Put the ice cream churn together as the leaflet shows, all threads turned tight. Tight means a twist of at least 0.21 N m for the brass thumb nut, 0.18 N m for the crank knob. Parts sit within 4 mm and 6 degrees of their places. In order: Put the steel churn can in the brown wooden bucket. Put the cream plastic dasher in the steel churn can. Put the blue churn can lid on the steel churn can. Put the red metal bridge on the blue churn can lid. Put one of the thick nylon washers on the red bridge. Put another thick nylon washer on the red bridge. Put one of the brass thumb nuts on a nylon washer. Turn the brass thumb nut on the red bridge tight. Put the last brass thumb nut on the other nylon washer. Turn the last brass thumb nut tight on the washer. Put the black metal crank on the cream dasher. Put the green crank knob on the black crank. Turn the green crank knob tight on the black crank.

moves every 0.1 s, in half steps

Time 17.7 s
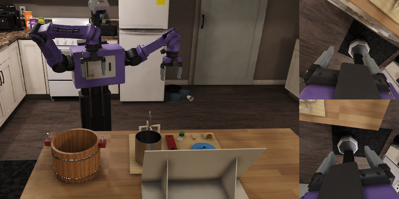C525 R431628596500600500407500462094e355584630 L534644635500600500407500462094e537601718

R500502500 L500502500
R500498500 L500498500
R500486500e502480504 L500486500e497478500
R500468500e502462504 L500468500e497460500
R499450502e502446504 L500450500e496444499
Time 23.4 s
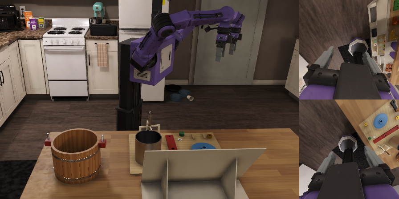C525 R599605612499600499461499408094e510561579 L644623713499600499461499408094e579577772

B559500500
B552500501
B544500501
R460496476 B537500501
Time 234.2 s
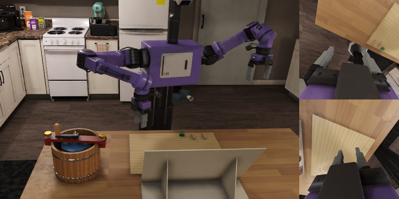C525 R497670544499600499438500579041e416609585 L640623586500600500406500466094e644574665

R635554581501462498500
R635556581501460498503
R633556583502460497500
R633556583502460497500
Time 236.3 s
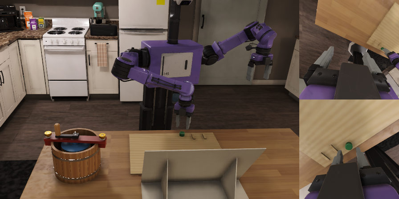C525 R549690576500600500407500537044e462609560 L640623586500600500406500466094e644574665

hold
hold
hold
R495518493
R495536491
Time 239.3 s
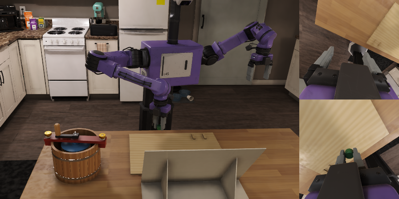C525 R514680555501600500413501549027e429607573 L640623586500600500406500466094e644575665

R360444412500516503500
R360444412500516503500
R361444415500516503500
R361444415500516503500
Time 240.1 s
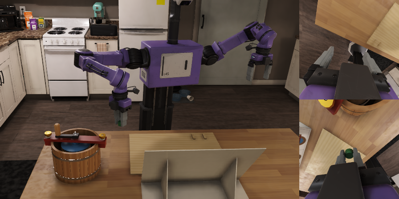C525 R469660528501600500423501564027e410610592 L640623586500600500406500466094e644575665

R362446413500514503500
R363446412499516502500
R363448412499516502500
R365452410500514500500
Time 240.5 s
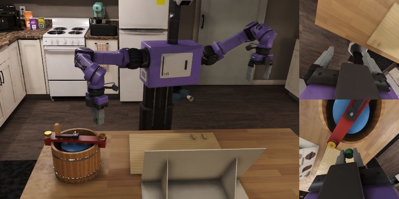C525 R446651514501600500429501570027e411608591 L640623586500600500406500466094e644575665

R373458412502512501500e541458458
R387466418502512501500
R417486434
R443502452499506502500
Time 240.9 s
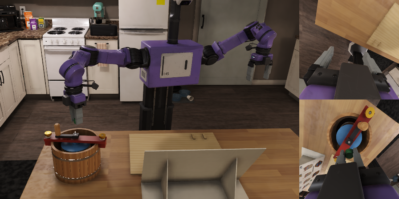C525 R428645503501600500433501575027e418603584 L640623586500600500406500466094e644574665

R470512471
R484510482
hold
R497506488
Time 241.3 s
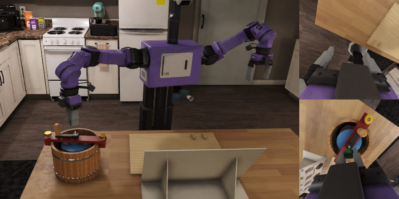C525 R426646501500600499434501575027e420603582 L640623586500600500406500466094e644574665

hold
hold
hold
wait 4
R501504493
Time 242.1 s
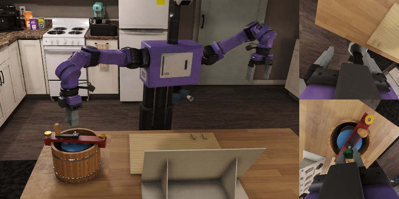C525 R426646501500600499434501575027e420603582 L640623586500600500406500466094e644574665

hold
hold
hold
hold
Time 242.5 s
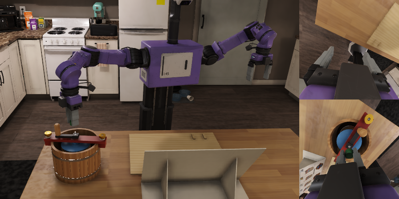C525 R426646501500600499434501575027e420603582 L640623586500600500406500466094e644574665

R502520491
R504536495
R505550497
R504550498
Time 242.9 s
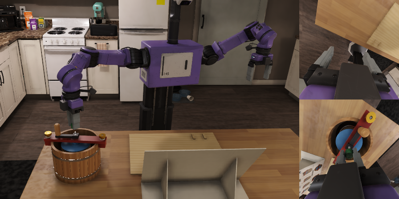C525 R427651502500600499434501575027e419605583 L640623586500600500406500466094e644574665

R502546494
R501538493
R499532492
R499528492
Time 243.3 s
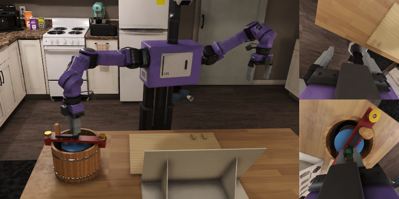C525 R427656502500600498434501575027e417607584 L640623586500600500406500466094e644574665

R499526492504500498500
hold
hold
R496524492
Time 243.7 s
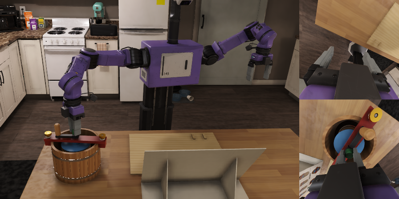C525 R427658502500600500434500575027e418607583 L640623586500600500406500466094e644574665

hold
hold
R499510494501522498500
R499512492503548500500
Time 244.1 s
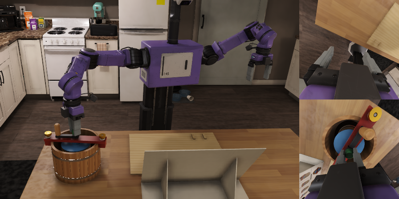C525 R427658502500600499439501579027e418607583 L640623586500600500406500466094e644574665

R498512493503586500500
R498512493503612500500
R498512493503630500500
R499512494503638500500
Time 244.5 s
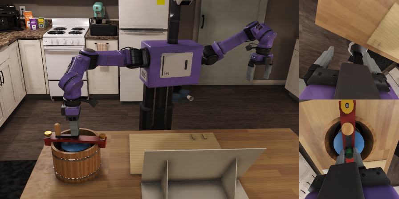C525 R427658503500600499498501600027e418607583 L640623586500600500406500466094e644574665

R499512494503640500500
R501512493503640500500
R501512493503640500500
R501512493503640500500
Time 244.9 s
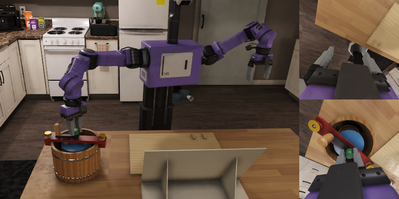C525 R427658503499600500571501570027e417608583 L640623586500600500406500466094e644574665

R501512493503640500500
R501512493503640500500
R501512493503640500500
R501512493503640500500
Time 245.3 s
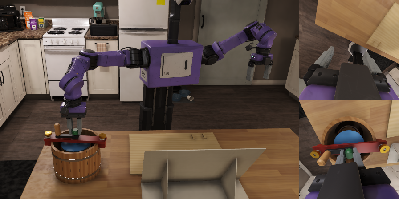C525 R427658503499600500600501496027e417608583 L640623586500600500406500466094e644574665

R499512492503640500500
R499512492503640500500e494502508
R499512492503640500500
R499512492501640498500
